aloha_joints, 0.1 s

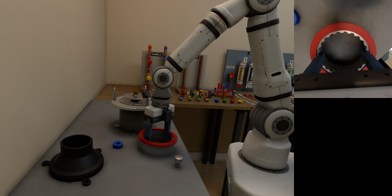R joints -18 13 127 0 40 44, 435 121 863, 0 0 -100, -45 -89 0, 87. Torso joints 393. Camera 268 748 1175, 32 -91 -25, -94 -34 6
[-0.310, 0.228, 2.215, 0.005, 0.698, 0.770, 0.79, 0.393]

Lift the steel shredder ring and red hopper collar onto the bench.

[-0.310, 0.234, 2.216, 0.006, 0.691, 0.770, 0.70, 0.393]
